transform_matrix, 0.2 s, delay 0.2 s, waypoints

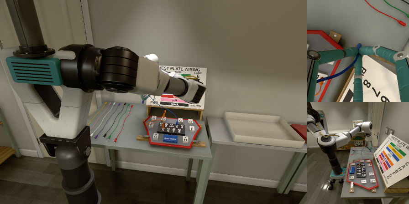R 626 -153 1025, 20 19 -96, 98 -5 19, 2, tips 0 -6 200, 6 5 201, -6 4 200. Base. Camera -415 -365 1549, 88 12 -46, 14 -99 2
matrix: 0.011 0.981 0.196 0.626 0.981 -0.049 0.187 -0.153 0.193 0.190 -0.963 1.025; gripper: 0.002; thumb: 0.000 -0.006 0.200; index: 0.006 0.005 0.201; middle: -0.006 0.004 0.200
base: 0.000 0.000 0.000

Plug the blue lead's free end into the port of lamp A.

matrix: -0.113 0.988 0.110 0.613 0.993 0.115 -0.017 -0.214 -0.030 0.107 -0.994 1.032; gripper: 0.001; thumb: 0.000 -0.002 0.199; index: 0.001 0.002 0.198; middle: -0.002 0.003 0.199
